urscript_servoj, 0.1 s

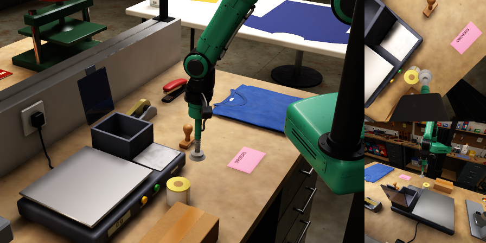R joints -54 40 12 101 0 28 54, 309 349 120, 0 0 -100, 0 -100 0, 40. Torso joints 923. Camera -704 655 844, 84 -22 -50, -25 -97 1
servoj([-0.9502, 0.6952, 0.2023, 1.7554, -0.0003, 0.4851, 0.9508])
rq_move(0)
set_torso([0.923])

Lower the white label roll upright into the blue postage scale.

servoj([-1.0290, 0.7714, 0.1887, 1.6634, 0.0011, 0.5134, 1.0279])
rq_move(255)
